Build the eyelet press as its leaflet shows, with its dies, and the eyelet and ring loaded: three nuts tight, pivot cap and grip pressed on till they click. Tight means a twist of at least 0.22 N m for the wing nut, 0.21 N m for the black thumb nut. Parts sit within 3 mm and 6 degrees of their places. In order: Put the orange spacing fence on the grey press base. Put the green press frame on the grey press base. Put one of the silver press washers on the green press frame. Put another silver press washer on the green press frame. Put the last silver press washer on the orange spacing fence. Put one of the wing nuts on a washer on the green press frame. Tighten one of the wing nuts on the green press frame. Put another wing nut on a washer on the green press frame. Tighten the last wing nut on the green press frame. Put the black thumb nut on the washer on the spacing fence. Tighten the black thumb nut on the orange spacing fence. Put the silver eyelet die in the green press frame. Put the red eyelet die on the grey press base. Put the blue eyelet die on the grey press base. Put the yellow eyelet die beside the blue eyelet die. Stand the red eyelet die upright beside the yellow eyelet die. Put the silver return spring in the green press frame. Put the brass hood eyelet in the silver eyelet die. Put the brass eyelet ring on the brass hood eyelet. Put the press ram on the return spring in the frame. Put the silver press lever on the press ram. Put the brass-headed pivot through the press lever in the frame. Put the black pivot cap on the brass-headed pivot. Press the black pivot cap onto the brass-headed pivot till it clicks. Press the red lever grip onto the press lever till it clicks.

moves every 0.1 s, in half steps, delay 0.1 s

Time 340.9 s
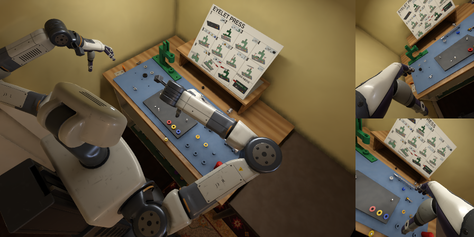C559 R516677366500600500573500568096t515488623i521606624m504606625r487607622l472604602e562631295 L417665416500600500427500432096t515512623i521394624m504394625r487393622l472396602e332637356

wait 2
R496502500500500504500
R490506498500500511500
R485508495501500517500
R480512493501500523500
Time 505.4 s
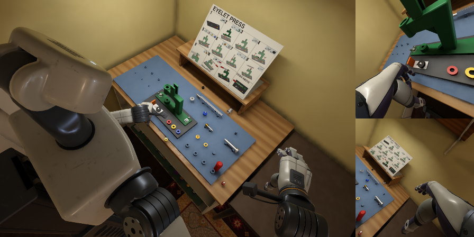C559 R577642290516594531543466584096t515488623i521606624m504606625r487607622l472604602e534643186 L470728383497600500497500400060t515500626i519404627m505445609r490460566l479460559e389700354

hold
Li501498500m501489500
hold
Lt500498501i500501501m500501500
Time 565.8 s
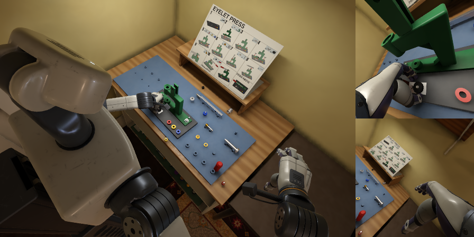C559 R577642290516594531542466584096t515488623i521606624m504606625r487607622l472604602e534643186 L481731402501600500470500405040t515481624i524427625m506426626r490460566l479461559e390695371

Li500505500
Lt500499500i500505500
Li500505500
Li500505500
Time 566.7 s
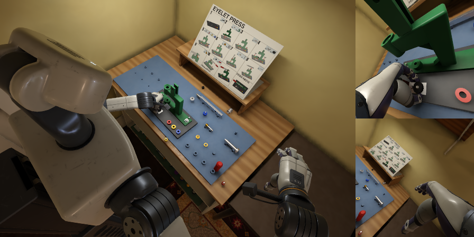C559 R577642290516594531543466584096t515488623i521606624m504606625r487607622l472604602e534643186 L481731402501600500469500405033t514481624i524438626m506427625r490460566l479461559e390695371

L498500501500502500500i500504499m500503499r500500497
L499502503500514500500t501492499e486486519
L499502503500528500500m500503499
L501502502498536501500t501492499i499504499l500500499
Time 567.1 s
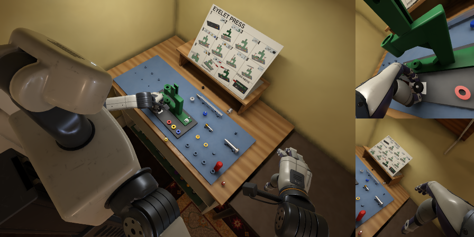C559 R577642289516594531543466584096t515488623i521606624m504606625r487607622l472604602e534643186 L481731402501600500464501407031t515479624i524439625m506429625r490460563l479461557e389694372

L501502502498538501500t500490498i499505499m500503500r500499499
L501502502500538500500t500489498i499506498m500503499
L501502502500538500500
L501502502500538500500t500488498i499508498m500503500r500500499l501499499
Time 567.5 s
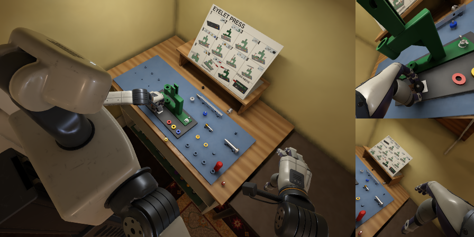C559 R577642290516594531542466584096t515488623i521606624m504606625r487607622l472604602e534643186 L481731402500600500441500419027t515478624i524439625m506432624r490459562l478461557e383689378

L501502502498536501500
L500502500500524500500t501487497i499510497m500503499
hold
L501502497t500485497i498513496m500504499r500499499l500500499
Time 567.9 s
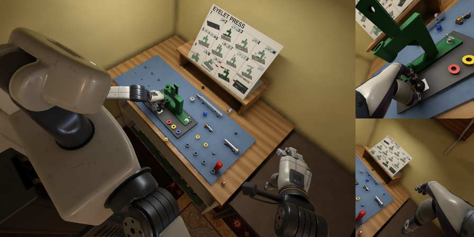C559 R577642290516594531542466584096t515488623i521606624m504606625r487607622l472604602e534643186 L480731402500600500427500432023t515475624i524439626m506435623r490459562l479460556e379683384

Lt500484497i497514496
Lt500483496r500500498l500500499
Lt501482495i497516495m500502499l500500499
L502504499498516501500
L502504499498544501500t502480494i498517494m500504498r499499499
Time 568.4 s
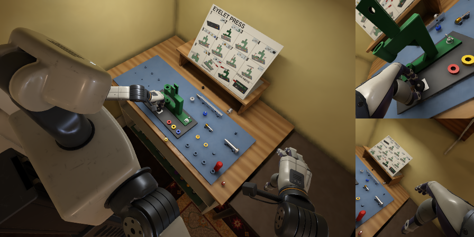C559 R577642290516594531543466584096t515488623i521606624m504606625r487607622l472604602e534643186 L481731402500600500426500432021t514474624i523439626m506438623r490459560l479460554e379683384

L502504499498568501500
L501504497499578498500
L501504497499564498500t498478493i497519493r500500499l500500499
L500506496499534498500t494476492i497520492m500501500
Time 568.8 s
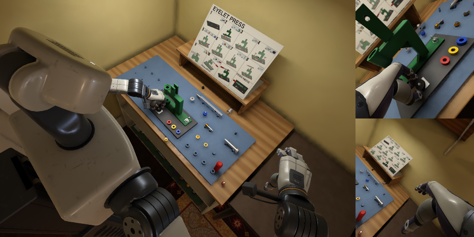C559 R577642290516594531542466584096t515488623i521606624m504606625r487607622l472604602e534643186 L481731403499600500409499458020t519474624i524438627m506441621r490458559l478460554e376673393

Lt490475492l500499499
Lt489474491i498521492m499502500r500499499
Lt488473490i498522491m499502499l501499499
Lt496480494i499517494m500501499
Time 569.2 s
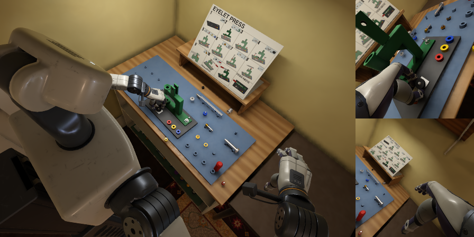C559 R577642289516594531543466584096t515488623i521606624m504606625r487607622l472604602e534643186 L481731403500600500403500477020t524475624i522437627m506443621r490458558l478459553e376669397

Lt496493499i500506499m501499500r500501500l500501500
Lt500501500i500499500m501497501l500501501
L501506493500504500500t500504500i500497500m500495501
Lt500506500i500495500m500494501
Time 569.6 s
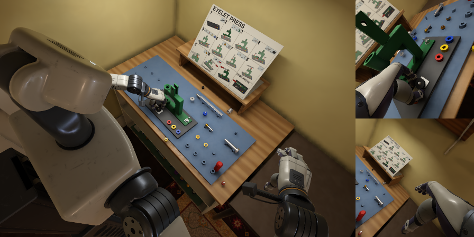C559 R577642290516594531542466584096t515488623i521606624m504606625r487607622l472604602e534643186 L481731403500600500403500477022t524475624i522435627m506442621r490459558l478459553e376669397

L500504496t496511500i500487498m500489502r500501504l500500502
Lt493510500i501488498m500489503l500500503
L500502500t492504500i502489498m500491503l500500503
L500502500500496500500t495497500i502499499m500495501r500500502l500500503
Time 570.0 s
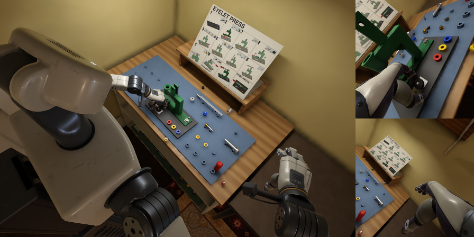C559 R577642290516594531543466584096t515488623i521606624m504606625r487607622l472604602e534643186 L481731402500600500402500479044t519485624i522423625m506430624r490460561l478460555e376669397

L500500500500478500500i501503500m500497501r500500502
L501500497500456500500i500504500r500500502
L499500498500442500500t500497500i500503501r500500502l501500501
L499500503500438500500t500493499i500501500m499502499r500500502l501501501
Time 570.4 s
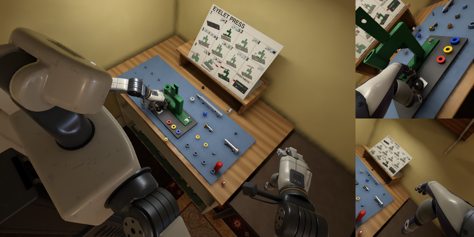C559 R577642290516594531543466584096t515488623i521606624m504606625r487607622l472604602e534643186 L481731402500600499406500465041t515482624i524424625m507427625r490460564l478460558e376673393

L499500507500436500500t500499500i500501500m499498500r500500502e520554450
L501502506500436500500l500501501
L501502502501438502500m499495501
L501500497501438502500m500496501
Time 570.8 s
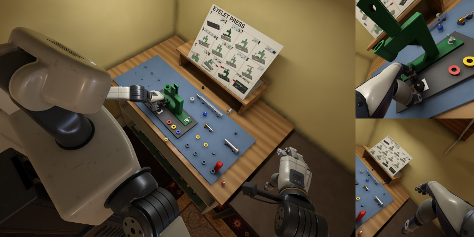C559 R577642290516594531542466584096t515488623i521606624m504606625r487607622l472604602e534643186 L481731402501600499432500426038t515479624i524426625m506427625r490460566l478461559e379683383

L501500497501438502500t500501500m500499500
L501500497501442502500
L501502497501462502500m500501500
hold
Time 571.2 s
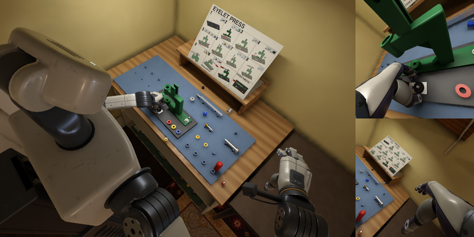C559 R577642289516594531543466584096t515488623i521606624m504606625r487607622l472604602e534643186 L481731402501600500463500407041t515481624i524426625m506425625r490460566l478461559e388693373

hold
L500500500500500500500
hold
Li500504500m500505500
hold
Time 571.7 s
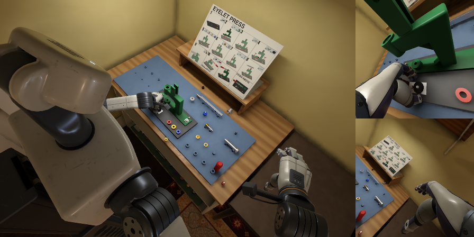C559 R577642290516594531542466584096t515488623i521606624m504606625r487607622l472604602e534643186 L481731402500600500470500405041t515481624i524426625m506425625r490460566l478461559e390695371

Li500504500m500502500
Li500504500m500499499
hold
Li500504500
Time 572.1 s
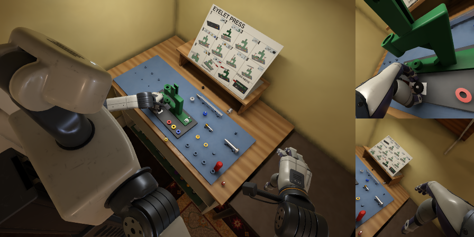C559 R577642290516594531543466584096t515488623i521606624m504606625r487607622l472604602e534643186 L481731402500600500470500405038t515482624i524431625m506427626r490460566l478461559e390695371

Li500504500
Li500504500
Li500504500m500499500
Li500504500
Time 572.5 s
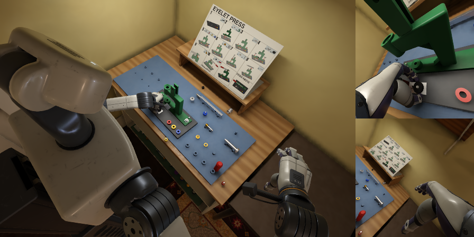C559 R577642290516594531543466584096t515488623i521606624m504606625r487607622l472604602e534643186 L481731402500600500470500405035t515481624i524436625m506426625r490460566l478461559e390695371

Li500504500
Lt500498500i500499500
Lt501491499i499502499m500503500r500500499l501500499
Lr500500498
Lt501491499i499504499m500503500r500500497l501500498
Lt501490498i500504499m500504499l500500498
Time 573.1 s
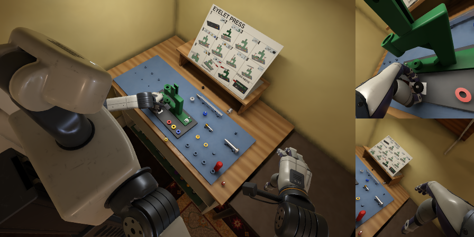C559 R577642290516594531543466584096t515488623i521606624m504606625r487607622l472604602e534643186 L481731402500600500469500405032t515480624i523438625m506427625r490460565l479461559e390695371

L501502502500508500500t501489498i500505499r500499498
L501502502500522500500t501488498m500505499r500499498l500499498e480482524
L499502503500532500500t502487498i499505499r500499498
L499502503500538500500t502485497i499506498m500504499
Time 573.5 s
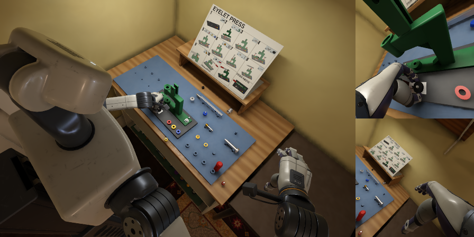C559 R577642289516594531543466584096t515488623i521606624m504606625r487607622l472604602e534643186 L481731402500600500464500407030t515479624i524439625m506429624r490459562l479461556e388694373

L501502502498538501500t501484497i499508498m500504499r500500499l500500499
L501502502498538501500t500483496i499509497
L501502502500538500500t499483496m500504499r500500499
L501502502499540498500t499482496i498511497
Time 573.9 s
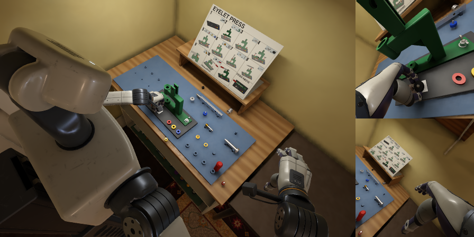C559 R577642290516594531542466584096t515488623i521606624m504606625r487607622l472604602e534643186 L480731402500600500444500417026t516477624i524439625m506433624r490459561l479460555e382688379

L502502499499532498500t501482495i498512496m500504499
Lt502482496i498514496r500499499l500500499
L503502497500506500500t503482495i498516495m500504499
hold
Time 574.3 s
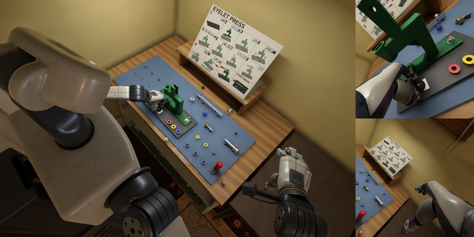C559 R577642290516594531542466584096t515488623i521606624m504606625r487607622l472604602e534643186 L480731403500600500427501432019t513472623i524439626m506438622r490459560l478460555e378683384

L503504497t504480494i497519493m499504499r500500499
L503504497498506501500t504478493m499504499l501499499
L503504497498530501500
L505504496498558501500t504476492i496520492m500502499r499500499
